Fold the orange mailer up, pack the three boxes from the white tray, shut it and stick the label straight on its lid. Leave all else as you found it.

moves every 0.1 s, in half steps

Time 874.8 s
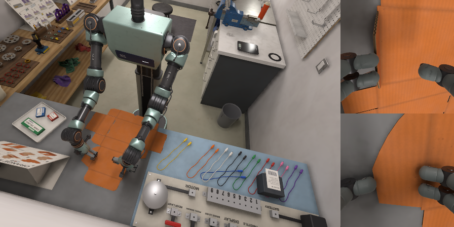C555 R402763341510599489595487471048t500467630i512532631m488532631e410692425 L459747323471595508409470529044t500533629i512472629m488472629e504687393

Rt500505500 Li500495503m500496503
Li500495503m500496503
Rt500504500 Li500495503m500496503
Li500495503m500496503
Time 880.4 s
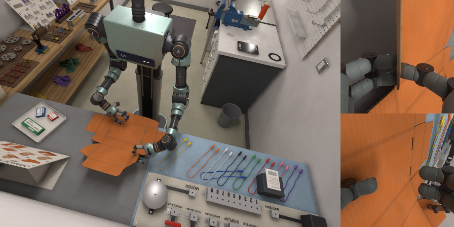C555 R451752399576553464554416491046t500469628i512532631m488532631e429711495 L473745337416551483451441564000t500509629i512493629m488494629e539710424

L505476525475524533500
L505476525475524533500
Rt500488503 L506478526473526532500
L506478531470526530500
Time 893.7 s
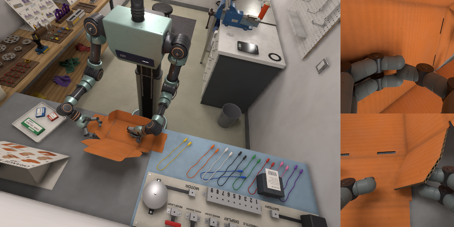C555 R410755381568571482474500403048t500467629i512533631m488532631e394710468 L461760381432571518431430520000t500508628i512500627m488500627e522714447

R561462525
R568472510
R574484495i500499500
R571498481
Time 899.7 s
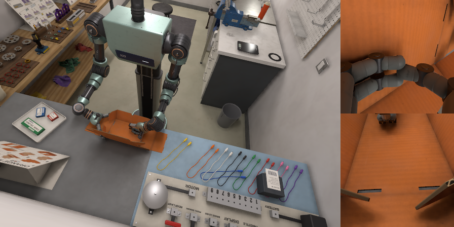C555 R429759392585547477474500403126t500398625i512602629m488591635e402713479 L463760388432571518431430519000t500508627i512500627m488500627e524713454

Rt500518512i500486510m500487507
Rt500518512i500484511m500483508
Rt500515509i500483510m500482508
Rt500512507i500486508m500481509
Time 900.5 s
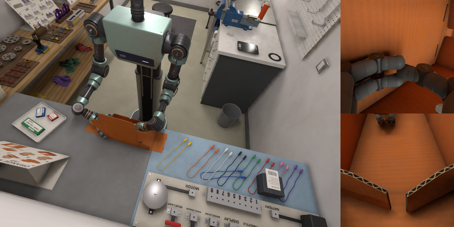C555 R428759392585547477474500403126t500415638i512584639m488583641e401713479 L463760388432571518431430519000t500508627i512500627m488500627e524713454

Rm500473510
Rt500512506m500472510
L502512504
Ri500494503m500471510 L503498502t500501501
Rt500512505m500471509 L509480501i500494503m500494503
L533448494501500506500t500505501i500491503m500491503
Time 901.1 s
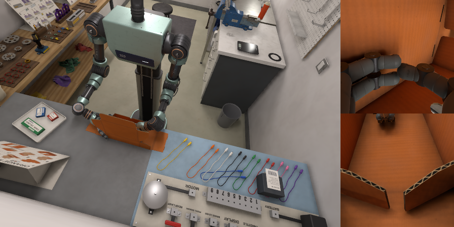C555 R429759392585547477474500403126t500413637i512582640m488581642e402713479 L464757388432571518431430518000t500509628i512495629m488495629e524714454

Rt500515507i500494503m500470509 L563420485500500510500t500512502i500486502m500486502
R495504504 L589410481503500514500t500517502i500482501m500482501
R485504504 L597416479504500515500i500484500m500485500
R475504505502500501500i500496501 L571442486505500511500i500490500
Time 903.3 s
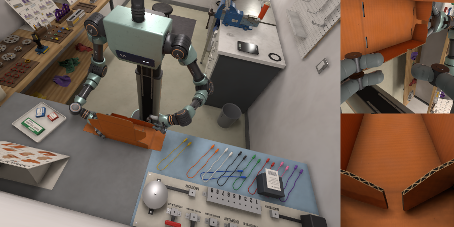C555 R424759392585547477474499403126t500412636i512582640m488579644e398712479 L496721380426565518437424517031t500524629i512477631m488477630e577697438

L493446478465526512500
R499504504t500513507i500488505m500471508 L472458473453536516500
L469462474451536515500
L471460475449536514500
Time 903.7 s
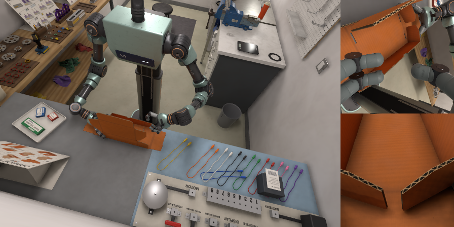C555 R424759392585547476474499403126t500410636i512578642m488577644e398712479 L491712374423562515454430555031t500524629i512477631m488477630e576696432

L473458476447536514500
R501504506503500499500m500474507 L471458478447536514500
L471458478448536513500
Rt500514507i500491504m500475507 L473456479449534511500
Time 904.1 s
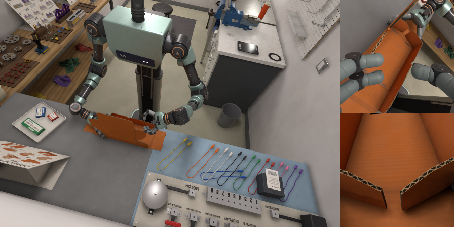C555 R424759392585547476474499404126t500410635i512578642m488577645e398712479 L485704369421560512478454586031t500524629i512477631m488477630e569700426

L472454481449534511500
Ri500490504m500476506 L474454482449534511500
L474454482449536511500
Ri500489504m500477506 L473454483449534511500
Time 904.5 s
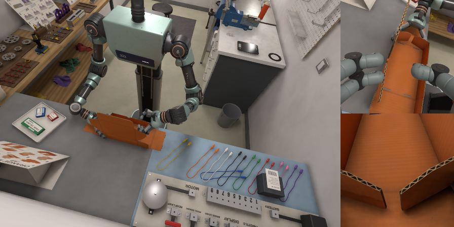C555 R424759392585547476474499404126t500409635i512577643m488576645e398712479 L480694365419558511504487599031t500524629i512477631m488477630e561701420

L470454487449534511500
Ri500488504m500478506 L459484496464522507500
L446518504
L443536509
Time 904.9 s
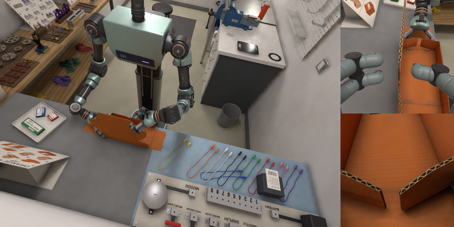C555 R424759392585547476474499404126t500409635i512577643m488576645e398712479 L470694364418557509517508598031t500524629i512477631m488477630e547705417

Ri500487505m500480506 L453532509t500497500i500503500m500503500
L474518506t500496500i500505500m500505500
L491506503t500496500i500505500
Ri500485505m500481506 Lt500497500i500505500m500505500
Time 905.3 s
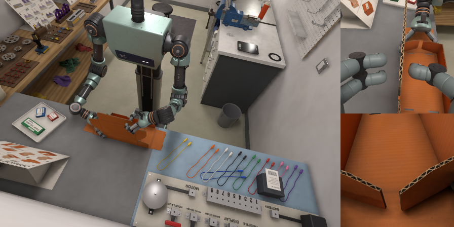C555 R424759392585547476474499404126t500409635i512577643m488576645e398712479 L465697365418557509517508598024t500521629i512481631m488481630e536709421

Lt500497500i500505500m500505500
Lt500497500i500505500m500505500
Lt500497500i500505500m500505500
Lt500496500i500505500m500505500
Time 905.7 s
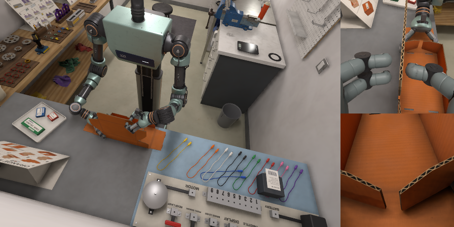C555 R424759392585547476474499404126t500409635i512576643m488576645e398712479 L465697365418557509517508598014t500518629i512487631m488487630e536709421

Rm500482505 Lt500496500i500505500m500505500
Lt500496500i500505500m500505500
Lt500496500i500505500m500505500
Rm500483505 Lt500496500i500505500m500505500
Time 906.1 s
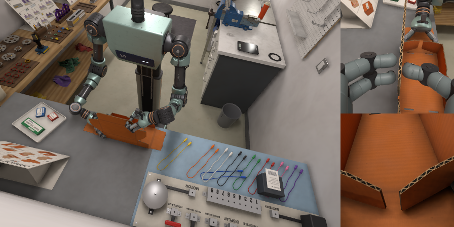C555 R424759392585547476474499404126t500409635i512576643m488576645e398712479 L465697365418557509517508598004t500513630i512492631m488492631e536709421

Lt500495500i500505500m500504500
Lt500495500i500503500m500503500
Rm500484505 Lt500496497i500503498m500503498
Lt500492493i500507494m500507495
Lt500488490i500511492m500511493
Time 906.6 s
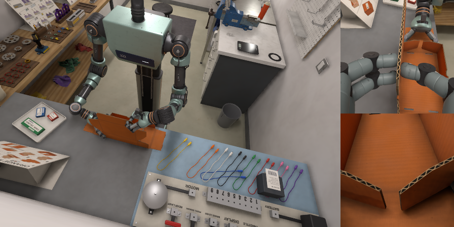C555 R424759392585547476474499404126t500409635i512576643m488576645e398712479 L465697365418557509517508598000t500510630i512494631m488495630e536709421

Lm500510493
Ri500484505m500485504 Lt500487492i500511494m500511494
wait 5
L502496501
hold
hold
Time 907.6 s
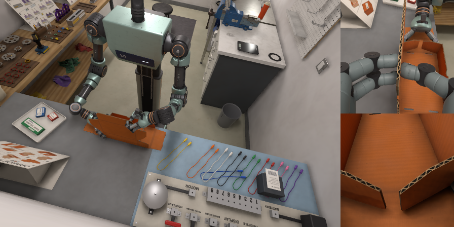C555 R424759392585547476474499404126t500409635i512576643m488576644e398712479 L465697365418557509517508598000t500510629i512495631m488495630e536709421

Rm500486505 L497500493482502505500
L495504482464506507500
L493512468455510508500
L491520457457512507500
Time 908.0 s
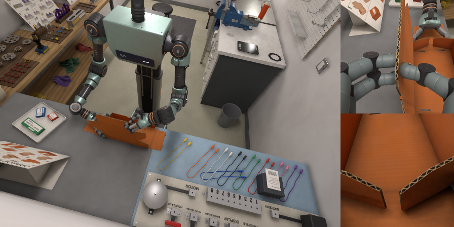C555 R424759392585547476474499404126t500409635i512576643m488577644e398712479 L465697362417555503519523595000t500510630i512494631m488496630e536709422

R499504504 L491528460456516504500t500487491i500514491
Ri500483505m500487504 L494536474455518498500
L497542483456518497500
L497546483455516495500
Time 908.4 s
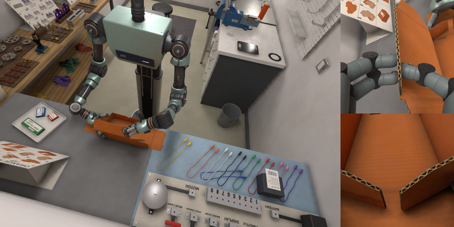C555 R424759392585547476473499404126t500409635i512576643m488577644e398712479 L463702354415553496529554579000t500510629i512493631m488496630e535710423

L496554478459518489500
L493562471463522479500
L494570467470522472500
L492576465473520472500
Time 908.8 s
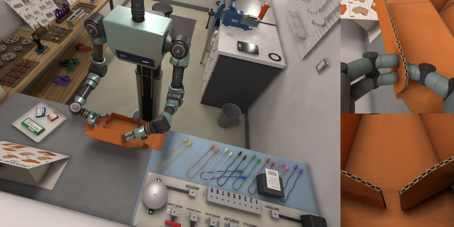C555 R424759392585547476473499404126t500409635i512576643m488576644e398712479 L461713348420560492545568557001t500511631i512493631m488494630e529710422

L493582468475516473500
L494586469477512474500t500485488i500513493
L493590471493508478500
Ri500483506m500489504 L494584474509506484500
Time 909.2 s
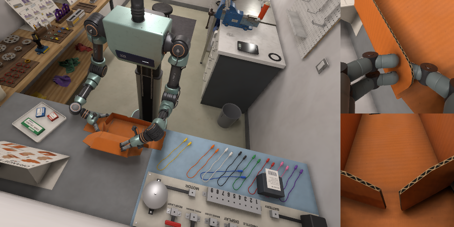C555 R424759392585547476474499403126t500409635i512576643m488576644e398712479 L460727342428569489559568543003t500514632i512493630m488495630e522709421

Rt500522512i500475509m500481507 L499554484511504491500t500482486i500512494m500510495
L501518498505500496500
L505476511502496504500
L506446519503494514500
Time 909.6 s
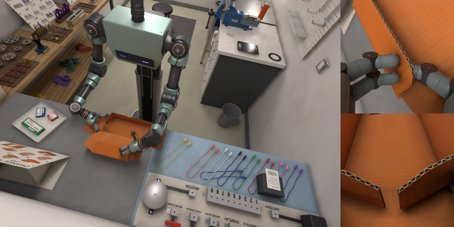C555 R424759392585547476474499404126t500408635i512575645m488575646e398712479 L459734339430571494561564548003t500514632i512494630m488495630e521708418

L506432523505492518500
Rt500523511i500475506m500484505 L506434523508490520500
L505440521513486523500
L503450517519482525500t500487490i500509496m500507497
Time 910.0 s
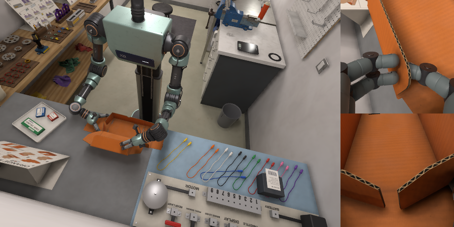C555 R424759392585547476474499404126t500408635i512575645m488575646e398712479 L460722343422562492549569554001t500513631i512494630m488495630e527709421

L503454514525480524500t500496498i500503499m500503499
L501458513526480523500t500502501i500499500m500499500
L502460511525480520500t500504501i500497500m500498500
L502464511525480517500t500505501i500496500m500496500
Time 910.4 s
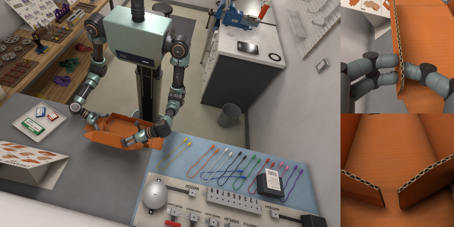C555 R424759392585547476474499404126t500408635i512575645m488575646e398712479 L461712345414549488527564572002t500513631i512493631m488494630e533710424

L500476507518486510500t500506500i500495500m500495500
Rm500485505 L501488503t500511500i500487500m500486500
Lt500509498i500486500m500485500
Lt500506498
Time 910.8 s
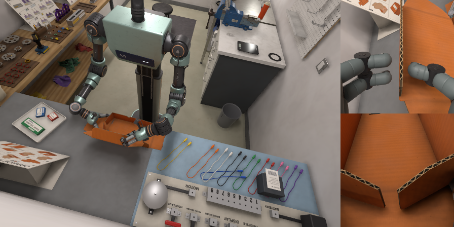C555 R424759392585547476474499404126t500408635i512575645m488575646e398712479 L461708346412547487519559579023t500523631i512483631m488483630e534710424

hold
Rt500524512m500486505 Lt500500499
hold
L515492506
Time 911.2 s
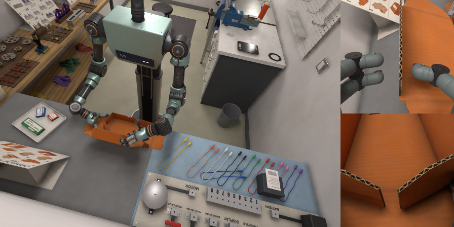C555 R424759392585547476474499404126t500408635i512575645m488575646e398712479 L461708346412546487519559579031t500525629i512477631m488477630e534710424

L554476517500498500500
Rm500487504 L591474524504496498500
L614502511515496493500
L619536497525498488500
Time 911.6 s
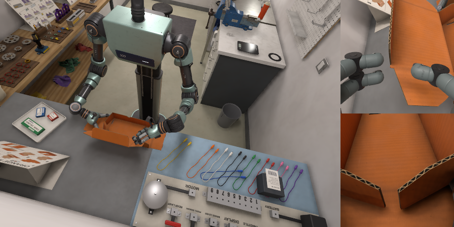C555 R424759392585547476474499404126t500408635i512575645m488576646e398712479 L479707348415551488520553582031t500525629i512477631m488477630e554706425

L611562494532498486500
L591578505533498484500
L571598517534496482500
L551612528535496481500
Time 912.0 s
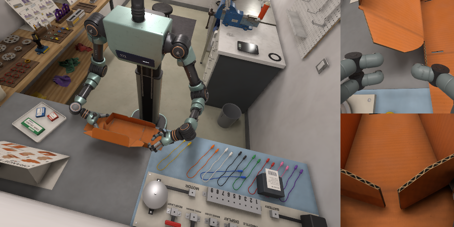C555 R424759392585547476474499404126t500408635i512575645m488575646e398712479 L497725350421562499522529593031t500524629i512477631m488477630e568699424

L532620532534498482500
L514622532532498481500
L495624535532498481500
L476608539526498484500
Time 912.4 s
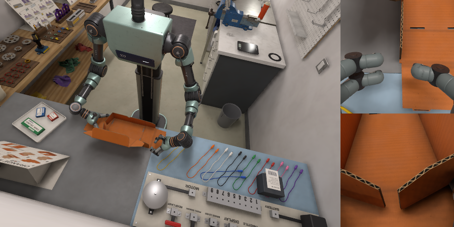C555 R424759392585547476474499404126t500408635i512575645m488575646e398712479 L499750357429569514523504597031t500524629i512477631m488477630e559705426

L459568538514498490500
L458530539
L472510548
L483502556
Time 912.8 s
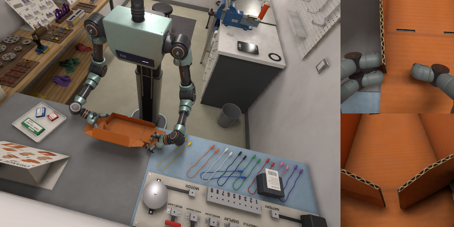C555 R424759392585547476474499404126t500408635i512575645m488575646e398712479 L493757366431571516522500597031t500524629i512476631m488477630e552709432

L484500559
L477500555i500501500
L470500547
L468500539
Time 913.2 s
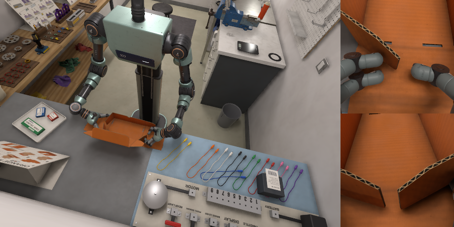C555 R424759392585547476474499404126t500408635i512575645m488575646e398712479 L489758375431571515522500598031t500525629i512476631m488477630e551710442

L470498530
L474500521i500502500
L479498512
L503498507
